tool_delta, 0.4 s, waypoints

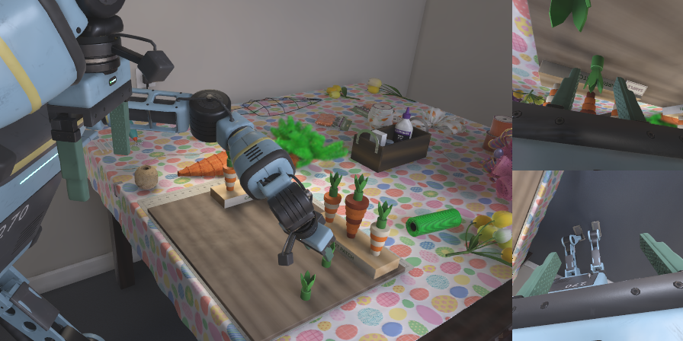R -174 249 478, 0 100 0, -12 0 -99, 110. L 174 622 822, 41 81 41, -70 -1 71, 47. Base. Camera 704, 2 46 89, 100 -5 0

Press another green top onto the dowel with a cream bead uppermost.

R499499500500500500500 L500501512499500497500 B500500500
